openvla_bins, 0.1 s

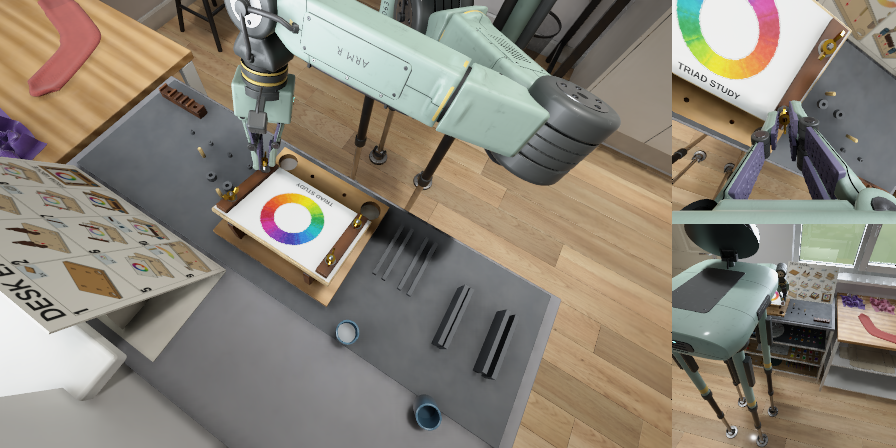R -128 -124 553, -18 56 81, -98 -11 -15, 11. Base. Camera 1375, 5 -38 -92

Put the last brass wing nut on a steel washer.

128 129 130 128 128 128 0 128 128 128
